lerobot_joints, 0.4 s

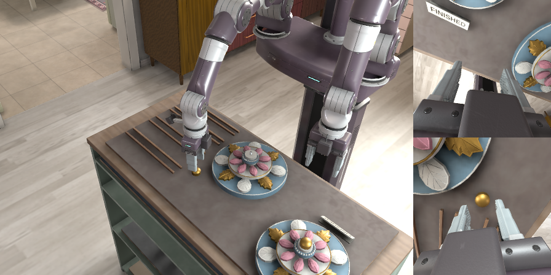R joints -16 58 23 58 0 41 -98, 540 -51 933, -1 -1 -100, 91 42 -1, 45. L joints 16 22 23 118 0 17 -2, 361 272 1034, 0 0 -100, 25 -97 0, 67. Torso joints 846. Base. Camera 1132 648 1834, -51 -56 -66, -74 67 0
{"right_j1.pos": -16.0, "right_j2.pos": 58.4, "right_j3.pos": 23.2, "right_j4.pos": 57.9, "right_j5.pos": -0.3, "right_j6.pos": 41.0, "right_j7.pos": -98.3, "right_grip.pos": 48, "left_j1.pos": 15.5, "left_j2.pos": 21.7, "left_j3.pos": 22.8, "left_j4.pos": 117.9, "left_j5.pos": 0.3, "left_j6.pos": 17.4, "left_j7.pos": -1.6, "left_grip.pos": 71, "t1.pos": 845.8, "forward.pos": 0.0, "left.pos": 0.0, "turn_left.pos": 0.0}

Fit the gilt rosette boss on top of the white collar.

{"right_j1.pos": -16.1, "right_j2.pos": 62.5, "right_j3.pos": 23.1, "right_j4.pos": 55.5, "right_j5.pos": -0.3, "right_j6.pos": 39.5, "right_j7.pos": -98.2, "right_grip.pos": 48, "left_j1.pos": 15.5, "left_j2.pos": 21.7, "left_j3.pos": 22.8, "left_j4.pos": 117.9, "left_j5.pos": 0.3, "left_j6.pos": 17.4, "left_j7.pos": -1.5, "left_grip.pos": 71, "t1.pos": 845.8, "forward.pos": -0.2, "left.pos": 0.1, "turn_left.pos": 0.0}
